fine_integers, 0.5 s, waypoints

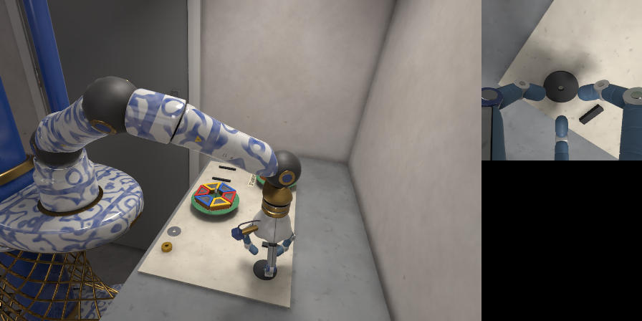R 622 -41 46, 0 0 -100, -21 98 0, 46, tips 0 -31 133, 27 15 133, -27 15 133. Base. Camera 624 -524 561, -15 87 -47, 97 21 8
62172,-4079,4599,3242,-31207,21,4614,0,-3115,13281,2697,1527,13297,-2699,1537,13261,0,0,0

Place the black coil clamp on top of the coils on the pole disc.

62234,-4060,3461,3211,-31273,65,4608,0,-3109,13281,2710,1527,13289,-2698,1489,13254,37,21,-9
